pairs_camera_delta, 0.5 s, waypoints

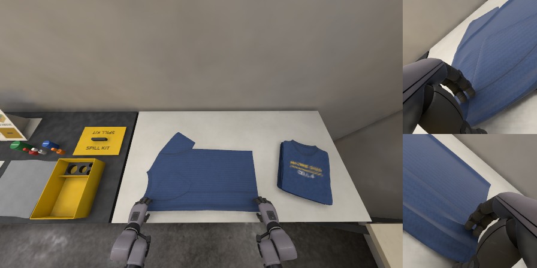R 313 414 751, 0 32 95, 0 -95 32, 52, tips 16 13 124, 24 81 125, 5 79 125, -13 77 122, -35 79 110. L -294 417 751, 0 32 95, 0 95 -32, 52, tips 15 -13 124, 23 -80 125, 5 -80 125, -13 -77 122, -35 -79 110. Base. Head 0 63. Camera 885, 0 -45 -89

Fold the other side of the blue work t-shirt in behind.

R: position x=+0 y=+6 z=-6 thumb thumb_x=+0 thumb_y=+0 thumb_z=+0 index index_x=+0 index_y=-1 index_z=+0 middle middle_x=+0 middle_y=+2 middle_z=+0 ring ring_x=-1 ring_y=+4 ring_z=+0 little little_x=+0 little_y=+2 little_z=+0 | L: position x=+0 y=+5 z=-6 grip=+1 thumb thumb_x=+0 thumb_y=+0 thumb_z=+0 index index_x=+0 index_y=-1 index_z=+0 middle middle_x=+0 middle_y=+0 middle_z=+0 ring ring_x=-1 ring_y=-4 ring_z=-1 little little_x=+0 little_y=-1 little_z=+0 | base forward=+0 left=+0 turn_left=+0.0 | head pan=-0.1 tilt=+0.0
